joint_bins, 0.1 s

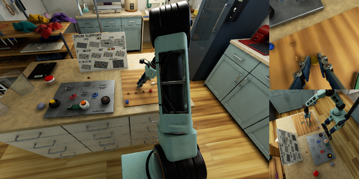R joints -2 39 -22 99 49 60 51, 545 5 46, 7 47 -88, 99 -15 0, 23. Torso joints 337. Base. Camera -2 123 611, 66 -10 -75, -15 -99 0

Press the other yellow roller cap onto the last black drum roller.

123 120 128 134 126 127 133 28 128 128 128 128
